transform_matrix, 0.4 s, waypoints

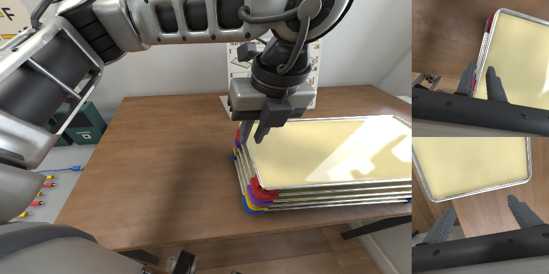R 522 -455 1062, -7 17 -98, 93 36 0, 90. L 345 -4 1067, 10 4 -99, 37 -93 0, 21. Base. Camera 117 24 1280, 67 21 -71, 29 -96 0
right matrix: -0.352 0.934 -0.069 0.522 0.917 0.358 0.175 -0.455 0.188 -0.002 -0.982 1.062; gripper: 0.090
left matrix: 0.923 0.373 0.096 0.345 0.371 -0.928 0.040 -0.004 0.104 -0.001 -0.995 1.067; gripper: 0.021
base: 0.000 0.000 0.000

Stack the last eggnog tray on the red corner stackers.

right matrix: -0.441 0.893 -0.087 0.514 0.878 0.449 0.166 -0.430 0.188 -0.003 -0.982 1.072
left matrix: 0.922 0.374 0.097 0.345 0.372 -0.927 0.039 -0.004 0.104 0.000 -0.995 1.091
